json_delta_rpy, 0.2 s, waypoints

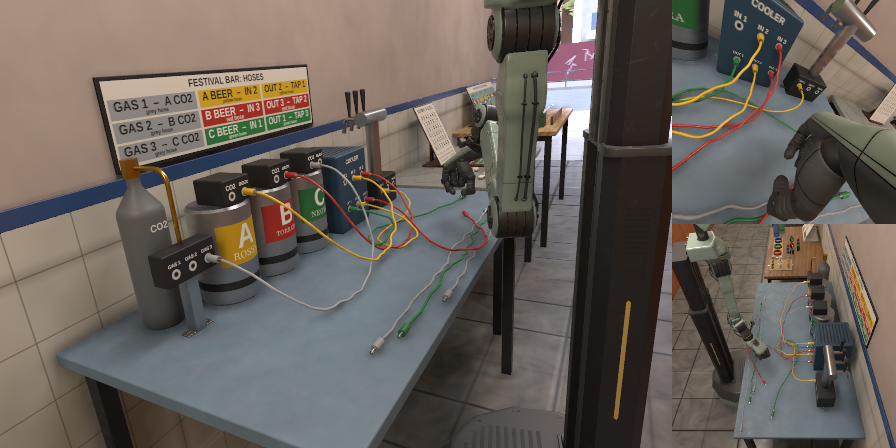R 233 -380 911, -4 8 -100, 71 -70 -8, 17, tips 22 30 129, 23 80 131, 8 52 90, -13 49 80. Base. Camera 130 1064 1309, 32 -90 -31, -95 -31 -9

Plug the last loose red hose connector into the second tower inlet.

{"arm": {"position": {"x": -3.3, "y": -9.0, "z": -7.1}, "rotation": {"roll": 0.9, "pitch": -0.7, "yaw": -12.5}, "grip": 0.09, "thumb": {"thumb_x": 0.0, "thumb_y": 5.0, "thumb_z": 0.0}, "index": {"index_x": 0.0, "index_y": -4.0, "index_z": 0.0}, "middle": {"middle_x": -0.3, "middle_y": 0.2, "middle_z": -0.7}, "ring": {"ring_x": -0.3, "ring_y": 0.4, "ring_z": -0.7}}}
